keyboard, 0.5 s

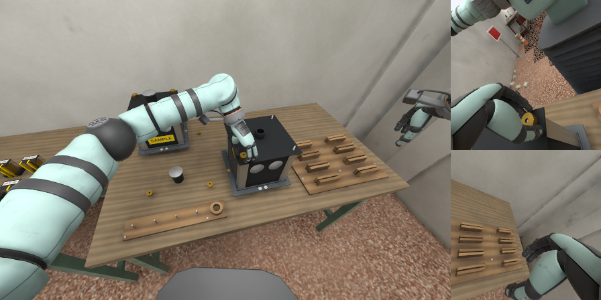R 433 272 298, 0 100 0, 60 0 80, 50, tips 13 8 105, 18 70 105, 3 71 105. L 53 393 333, 1 100 -1, -70 1 72, 26, tips 14 -20 105, 18 -58 105, 3 -59 106. Base. Head 2 42. Camera 1394, 0 74 67, 100 0 0

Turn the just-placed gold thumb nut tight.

L> a4 f1 w6 z6 thumb -1 0 0 index 0 -1 1
